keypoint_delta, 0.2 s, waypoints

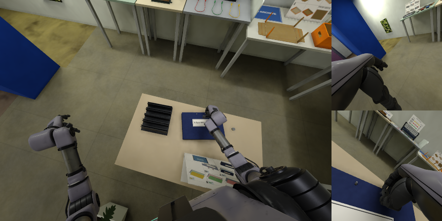R 337 871 314, -1 100 0, 20 0 98, 17, tips 15 29 124, 22 61 125, 5 60 125, -12 43 56, -28 40 51. L -556 655 168, 0 99 15, 70 11 -70, 96, tips 15 12 123, 26 -105 124, 5 -106 125, -16 -106 122, -40 -102 103. Base. Camera 1702, 0 93 36, 100 0 0

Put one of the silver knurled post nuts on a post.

R500502500495500519508500481t502517495i499492497m500493497r500500500l500500500 L500500500t500500500i500500500m500500500
